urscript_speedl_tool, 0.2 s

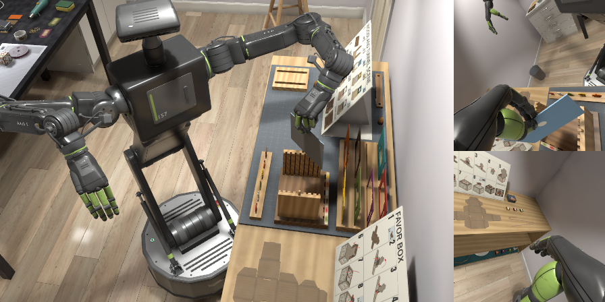R -387 949 720, 0 100 0, 54 0 -84, 96, tips 15 -12 123, 21 106 124, 4 106 125, -13 107 122, -28 104 102. L 175 1014 1003, 5 99 -10, 86 1 51, 0, tips 15 -41 124, 23 -54 126, 7 -54 125, -10 -42 59, -22 -40 54. Base. Camera 1332, -5 74 67, 100 7 0

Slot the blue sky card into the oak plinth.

speedl(in_tool([-0.001, 0.002, 0.001, 0.00, 0.00, 0.00]), a=5) # right
rq_move(0) # right
set_thumb([0.000, 0.000, 0.000]) # right
set_index([0.000, 0.000, 0.000]) # right
set_middle([0.000, 0.000, 0.000]) # right
set_ring([0.000, 0.000, 0.000]) # right
set_little([0.000, 0.000, 0.000]) # right
speedl(in_tool([0.020, -0.154, 0.001, 0.16, -0.03, 1.41]), a=5) # left
rq_move(255) # left
set_thumb([0.000, 0.000, 0.000]) # left
set_index([0.000, 0.000, 0.000]) # left
set_middle([0.000, 0.000, 0.000]) # left
set_ring([0.000, 0.000, 0.000]) # left
set_little([0.000, 0.000, 0.000]) # left
set_base([0.000, 0.000, 0.00])
